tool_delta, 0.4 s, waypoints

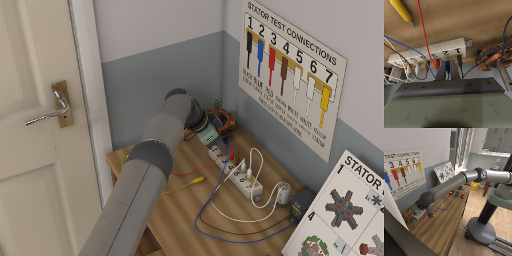R 75 983 1205, 55 82 18, -32 0 95, 10. Camera 1859, -1 60 80, 100 2 0

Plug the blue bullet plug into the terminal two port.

R506500509500500500490
